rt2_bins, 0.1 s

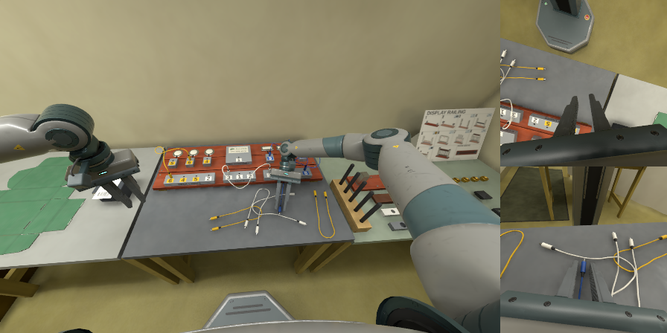R 502 -169 17, -68 20 -71, 29 96 0, 26. L 434 321 242, 0 0 -100, -42 91 0, 26. Base. Camera 136 -5 681, 68 -5 -73, -8 -100 0

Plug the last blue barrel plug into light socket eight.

0 128 128 128 128 128 128 255 128 128 128 128 128 128 204 128 128 128
